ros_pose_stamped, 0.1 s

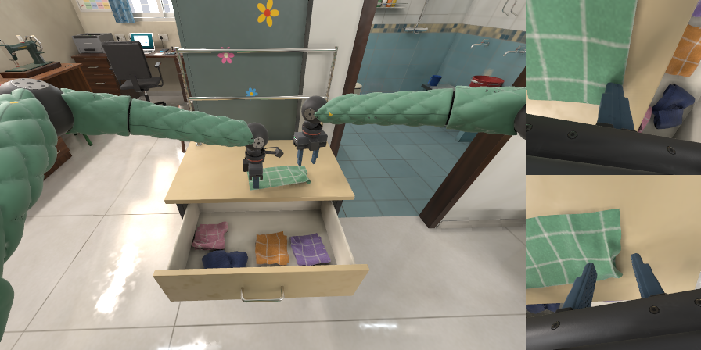R 827 -171 871, 0 0 -100, 20 -98 0, 47. L 752 25 814, 0 0 -100, -100 -3 0, 0. Base. Head 0 39. Camera 150 -1 1361, 77 0 -64, 0 -100 0
right_pose: {position: {x: 0.8270, y: -0.1708, z: 0.8715}, orientation: {x: -0.995, y: -0.100, z: -0.002, w: 0.001}}
right_gripper: {position: 0.0469}
left_pose: {position: {x: 0.7518, y: 0.0254, z: 0.8137}, orientation: {x: -0.719, y: 0.695, z: 0.001, w: 0.000}}
left_gripper: {position: 0.0000}
base: {forward: 0.0000, left: 0.0000, turn_left: 0.000}
head: {pan: 0.002, tilt: 0.680}

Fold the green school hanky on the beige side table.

right_pose: {position: {x: 0.8220, y: -0.1675, z: 0.8598}, orientation: {x: -0.995, y: -0.100, z: -0.002, w: 0.000}}
right_gripper: {position: 0.0439}
left_pose: {position: {x: 0.7518, y: 0.0257, z: 0.8112}, orientation: {x: -0.719, y: 0.695, z: 0.001, w: 0.000}}
base: {forward: -0.0001, left: 0.0001, turn_left: 0.000}
